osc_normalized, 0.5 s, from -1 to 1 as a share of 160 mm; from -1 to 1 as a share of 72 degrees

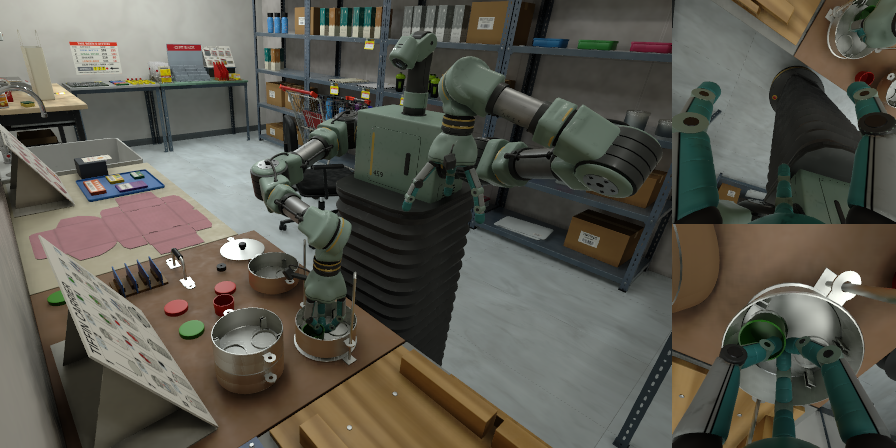R 472 113 894, 4 -1 -100, -99 11 -4, 3, tips 0 -11 147, 7 4 146, -8 4 146. L 267 258 1186, 0 0 -100, 81 -58 0, 142, tips 0 82 147, 71 -41 147, -71 -41 147. Base. Camera 985 615 1499, -66 -61 -43, -69 72 4

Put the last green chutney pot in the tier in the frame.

[-0.023, -0.013, 0.384, 0.000, 0.000, 0.000, 0.72, 0.000, -0.044, -0.004, 0.043, 0.029, 0.001, -0.045, 0.029, 0.001, 0.000, 0.000, 0.000, 0.000, 0.000, 0.000, -1.00, 0.000, 0.000, 0.000, 0.000, 0.000, 0.000, 0.000, 0.000, 0.000, 0.000, 0.000, 0.000]
